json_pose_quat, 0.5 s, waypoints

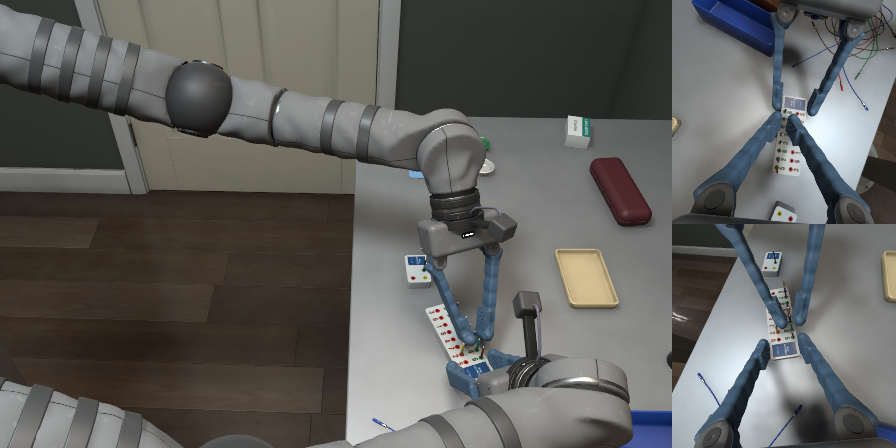R 669 -131 22, -5 67 -74, 100 9 0, 44. L 681 -85 40, 5 -56 -83, -100 -10 0, 8. Camera 387 -575 779, 15 70 -70, 98 -22 -1
{"right": {"position": [0.669, -0.131, 0.022], "rotation": [0.266, -0.630, -0.687, -0.247], "gripper": 0.044}, "left": {"position": [0.681, -0.085, 0.040], "rotation": [0.197, 0.709, -0.641, 0.216], "gripper": 0.008}}

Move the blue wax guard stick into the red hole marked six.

{"right": {"position": [0.668, -0.131, 0.015], "rotation": [0.265, -0.630, -0.688, -0.243], "gripper": 0.034}, "left": {"position": [0.682, -0.085, 0.041], "gripper": 0.000}}
